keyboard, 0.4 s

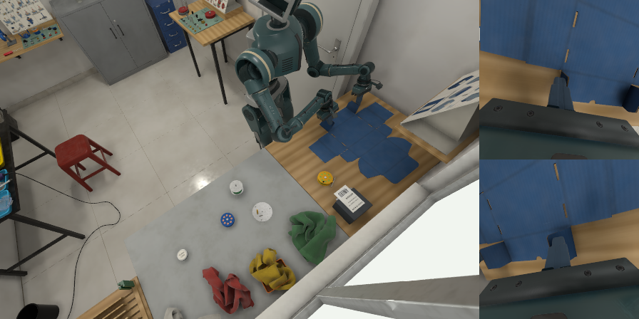R 403 1053 839, 34 94 -7, -82 25 -52, 0. L 588 1054 961, 3 96 -28, -82 -14 -55, 0. Base. Camera 1116, -9 86 51, 99 11 0

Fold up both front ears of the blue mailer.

R> d31 f22 w19 i5 q1 l2 L> a29 f22 s20 k2 e1 j10
